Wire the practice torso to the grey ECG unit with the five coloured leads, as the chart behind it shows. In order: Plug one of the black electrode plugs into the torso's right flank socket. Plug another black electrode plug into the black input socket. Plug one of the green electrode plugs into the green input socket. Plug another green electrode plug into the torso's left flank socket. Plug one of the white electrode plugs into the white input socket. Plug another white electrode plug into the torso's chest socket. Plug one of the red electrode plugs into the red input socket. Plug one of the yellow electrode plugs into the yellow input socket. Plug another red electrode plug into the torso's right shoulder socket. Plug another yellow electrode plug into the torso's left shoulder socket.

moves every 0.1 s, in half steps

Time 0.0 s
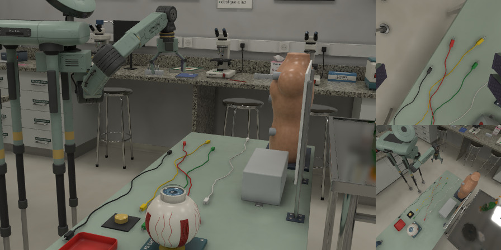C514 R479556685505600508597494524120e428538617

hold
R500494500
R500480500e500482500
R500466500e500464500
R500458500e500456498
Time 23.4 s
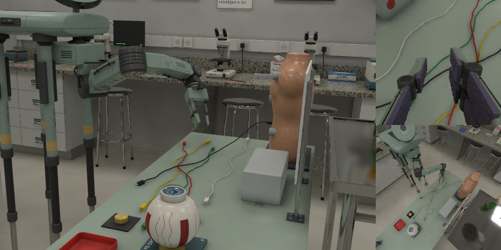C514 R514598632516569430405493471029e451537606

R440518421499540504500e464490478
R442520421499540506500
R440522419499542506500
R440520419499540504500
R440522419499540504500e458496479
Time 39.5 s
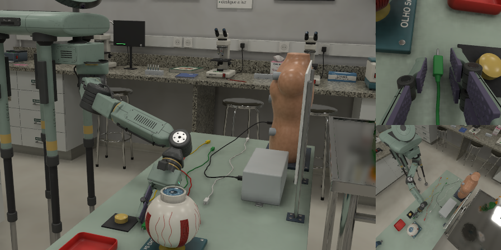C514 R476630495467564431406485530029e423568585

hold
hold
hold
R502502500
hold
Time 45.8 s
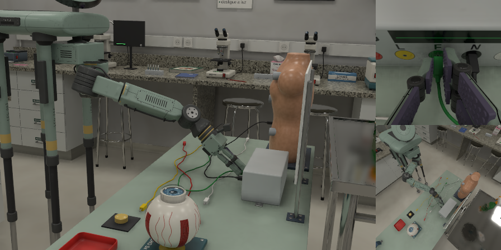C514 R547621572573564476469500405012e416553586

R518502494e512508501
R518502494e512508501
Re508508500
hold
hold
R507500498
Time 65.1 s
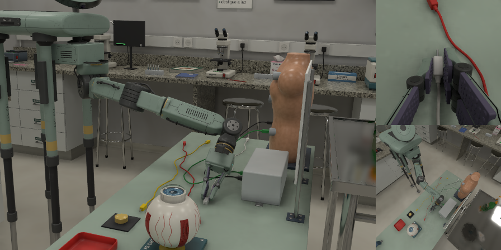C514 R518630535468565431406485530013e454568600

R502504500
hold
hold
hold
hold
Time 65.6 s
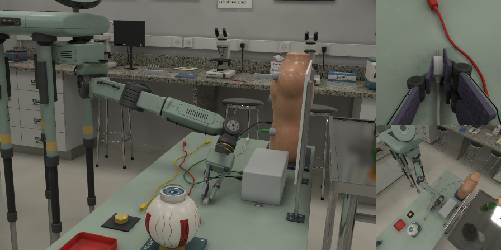C514 R518630535468565431406485530012e454569600

R502490500
R502478500500498500500
R500464502500488498500
R499460504499478498500
R495460503499470498500
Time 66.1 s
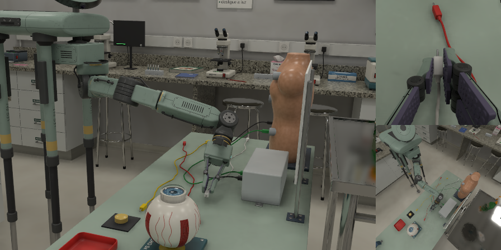C514 R519624536474565428404486523012e449563597

R497462505499464496500
R496464507501462496500
R498464510501462496500
R499466512501462496500
R498468516501462496500
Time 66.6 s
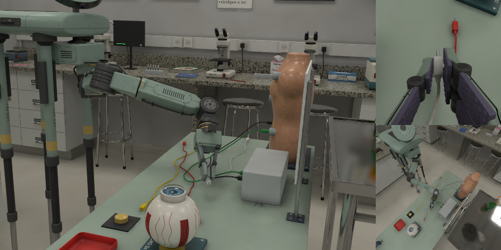C514 R518613538504565424401490486012e430551590

R497470520501460496500
R498474522501462496500
R499482527501462496500
R500488531501460496500
R500498533502462499500
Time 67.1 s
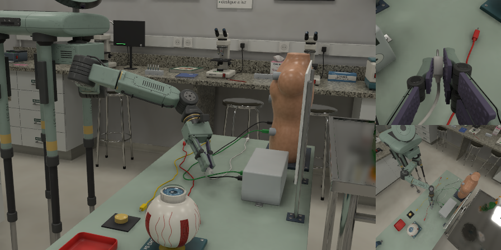C514 R518608546532564431412493453012e413545587

R504502534503462497500
R509508529503460497500
R512512526503460497500
R518516519503462497500
R523520514503460497500
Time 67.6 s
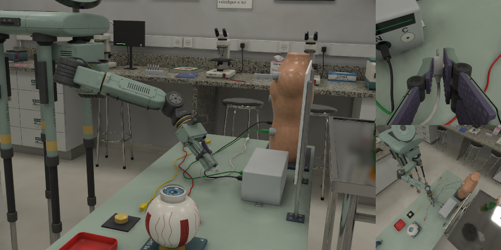C514 R521611552555565447433496425012e401546586

R525522506503460497500e484512496
R524524502502462499500e494504499
R525526498504462499500e504498501
R528524497504462499500e514496502
R529522491503470497500e523502500
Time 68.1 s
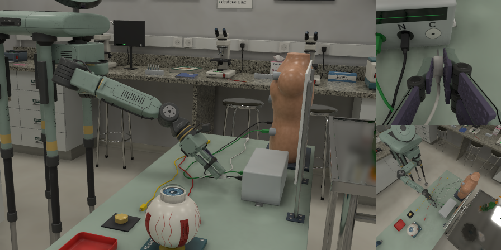C514 R528617552570565471463499407012e400547585

R532522489500480498500
R527522492500490500500
R518516494
R509508496
hold
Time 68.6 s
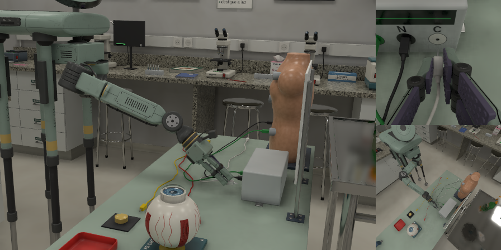C514 R533621551572565476469500405012e406551585

hold
R500500500
hold
R507498498
R513496497500502498500
R515498498
R513498497500502500500
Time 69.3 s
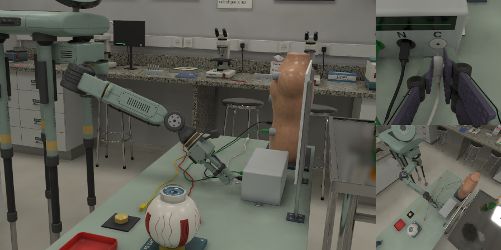C514 R535621550573564476468500405012e408551585

R511500497
R509500496
R507500498
R507500498
R507500498
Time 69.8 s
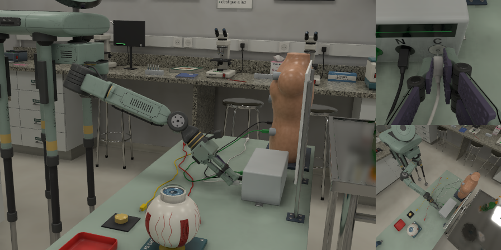C514 R538621550572565475467500405012e410552585

R505500497
hold
R502498499
hold
hold
R507500498
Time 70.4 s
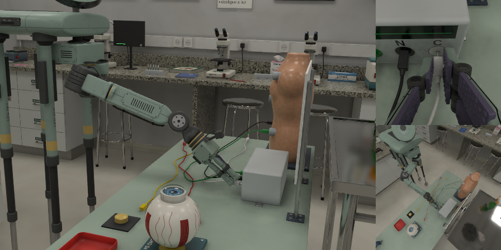C514 R538621549572565475468500405012e411552585

R511500497
R514500495
R516500496
R516500496
R516500496
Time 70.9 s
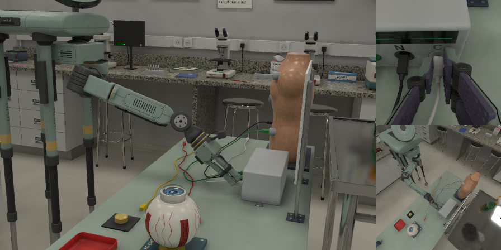C514 R540621549571566476467500405012e413553585

R518502494
R516502496
hold
R514502495
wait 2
R507502498
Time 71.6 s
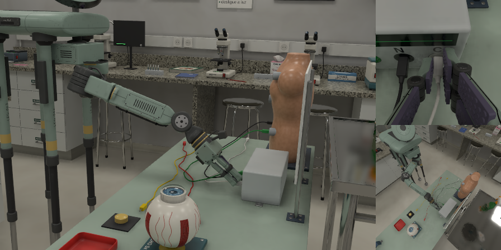C514 R540621549572565475467500405012e413554585

R502500500
R498500500
R498500501
hold
hold
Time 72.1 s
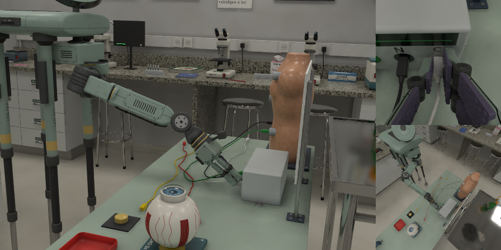C514 R540621549572564475467500405012e413553585

R498500500502500500514
R500500500
hold
hold
hold
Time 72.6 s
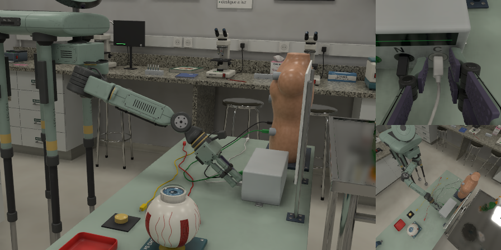C514 R540621549572565476467501405026e413553585

hold
R500500500
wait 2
R489492503500500500503
R477484511
R462472521
R454462536500498500500e454448509
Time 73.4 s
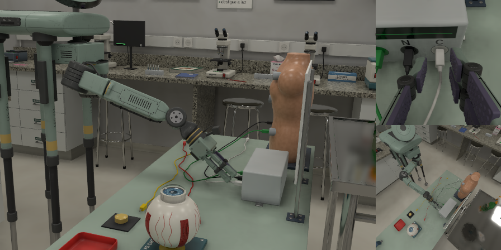C514 R535617552572565475467501406029e408550585

R450454558500494500500e440458507
R452452576500488502500e431478505
R462454593498480501500e432504499
R473458605498470501500e448502501
R490466611498466501500e470496503
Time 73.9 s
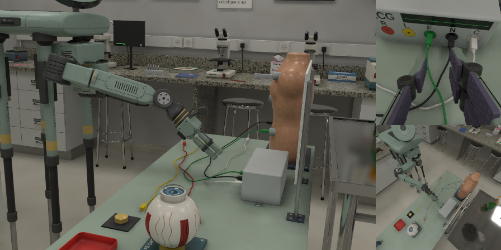C514 R525605574575565486483498401029e392544586

R499470615498462501500e488488505
R508476614498462501500e502498500
R514478617498462501500
R520482617498462501500
R523486613498462501500
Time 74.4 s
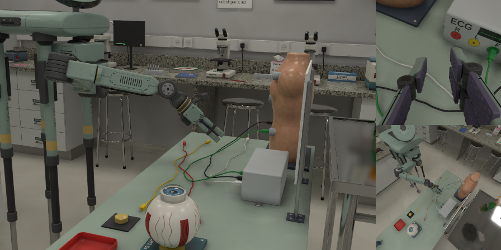C514 R528599603575566509516495401029e393543587

R526488616498460501500
R527490612496462501500
R531490613496462499500
R534492610496464499500
R536494610498464500500
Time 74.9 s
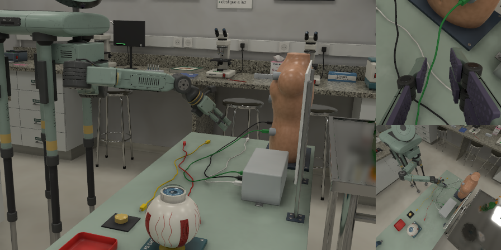C514 R536597633568567531548492412029e407548585

R534496608498464500500
R534500608496464499500
R536502608496464499500
R540506611497462497500
R539510605499464498500
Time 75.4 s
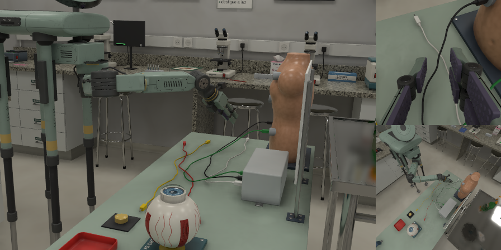C514 R546598661555568549574489433029e430555589

R542516604499464498500
R543520600497466497500
R547528601497466497500
R549536593499466498500
R552552588499470498500
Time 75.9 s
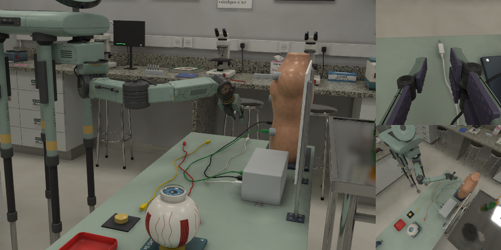C514 R559605687538568563591487460029e455566601

R552562573499476498500
R544562553499486498500
R535558532
R525544515
R517530506
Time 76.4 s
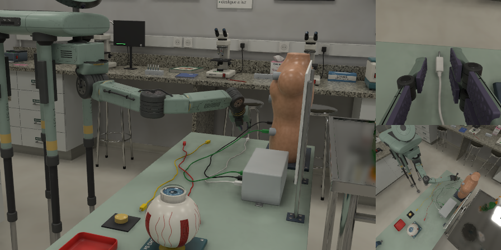C514 R568618697532568566594486469029e468577614

R508514500
hold
hold
hold
R503508503
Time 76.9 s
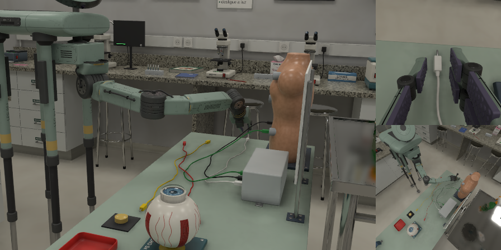C514 R569620697533568566594485468029e469578615

R504518507500498500500
R507528512
R509534513
R509534513500500498500
R508530510
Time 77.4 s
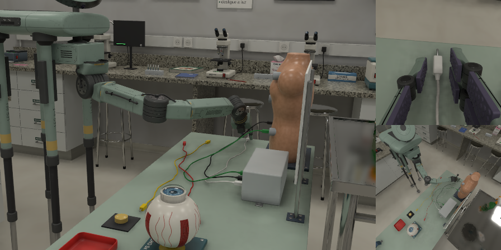C514 R571628700532568566594485469029e471582618

R506520508
R503510505
R501504502
R500502500
hold
R500500500500500500471
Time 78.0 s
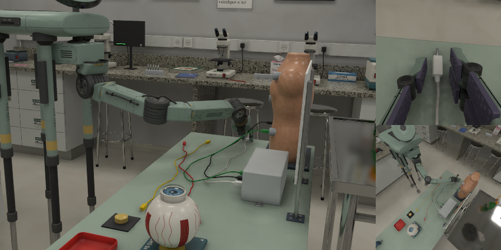C514 R572630701533568566594485469029e471584619

hold
hold
hold
hold
hold
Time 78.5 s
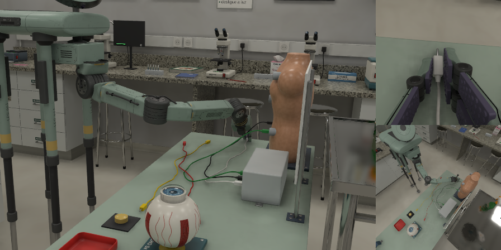C514 R572630701533568566594485469013e471584619

hold
hold
hold
hold
R496488501
R489474501
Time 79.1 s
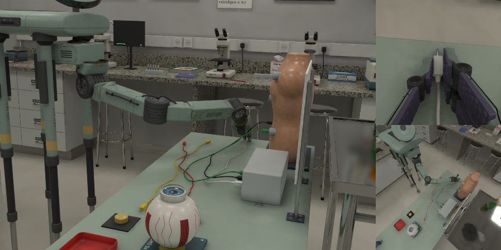C514 R571629701533568566594485469012e471583619

R484452498500504500500
R478438497500510502500
R473428491501522502500
R472428487501532502500
R472434480503536503500
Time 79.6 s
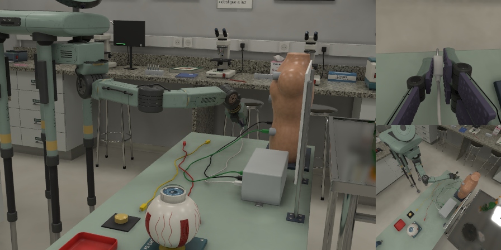C514 R566614700542568561588486455012e466569611

R472438479503538505500
R473442475503538505500e461390484
R474444473503538503500e460390494
R473446468503538503500e456408493
R472448466503536505500e460446488
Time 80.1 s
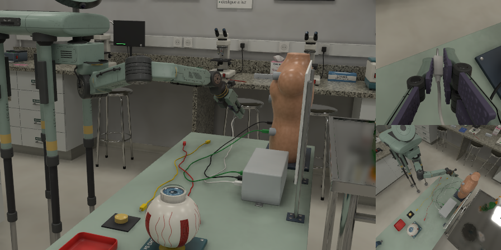C514 R558599693558568545568489428012e455543607

R474448463503538503500e464476480
R475452461503538503500e471500478
R475452459503540503500e475510477
R476454457503538503500e481518479
R481456454504538501500e481500487
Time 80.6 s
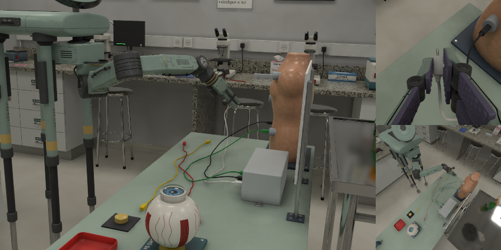C514 R551586682569568525540493409012e447542601

R483456452504538501500e484496492
R488456451503538503500e491498496
R494458449503538503500e494490500
R505460448504540501500e500486506
R514464446502540500500e513502507
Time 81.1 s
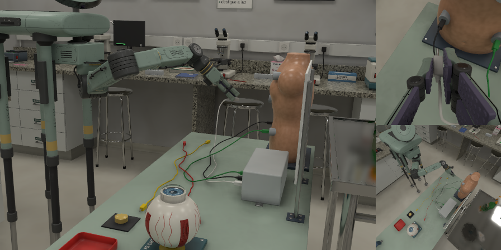C514 R549574669573568503507497400012e444540600

R526470447502540500500e523502514
R540478450504538501500
R556484452502538499500
R564492459502532499500
R567500463502522499500
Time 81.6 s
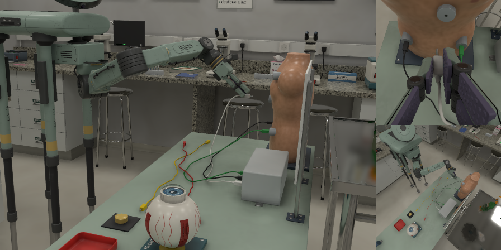C514 R560569656570568481474500403012e452538606

R560504474500510500500
R544506482
R527506492
R511504497
hold
